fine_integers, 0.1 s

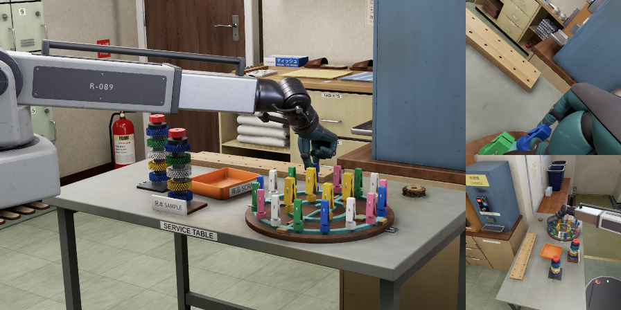R 756 -145 74, 6 1 -100, 96 29 6, 0, tips 16 37 121, 16 63 122, 7 33 70, -8 29 64, -17 31 57. Base. Camera -477 -1365 542, 61 75 -24, 77 -63 -3
75623,-14503,7364,18524,24843,587,0,1618,3664,12128,1635,6259,12235,700,3266,6985,-765,2862,6416,-1716,3129,5655,0,0,0

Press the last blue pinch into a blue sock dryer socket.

75640,-14499,7175,18529,24847,583,0,1777,5296,11410,1848,4732,11785,699,3273,7072,-779,2879,6358,-1658,3101,5761,0,-1,1
